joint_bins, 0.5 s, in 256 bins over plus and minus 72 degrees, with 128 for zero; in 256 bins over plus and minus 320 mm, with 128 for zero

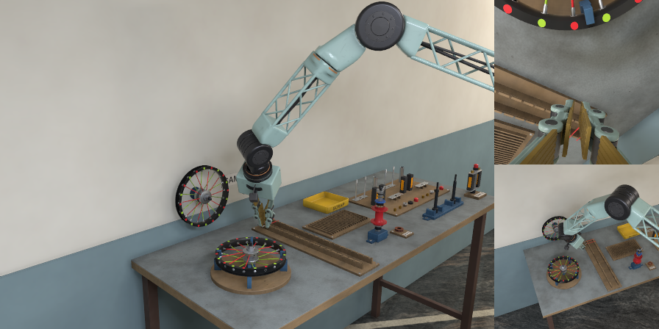R joints 4 63 79 -43 48 -45, 939 -233 88, -5 -50 -86, 96 -26 10, 10. Torso joints 260. Base. Camera 802 1319 733, 12 -95 -28, -99 -12 0

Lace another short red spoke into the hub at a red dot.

142 141 93 172 149 114 14 128 128 128 128
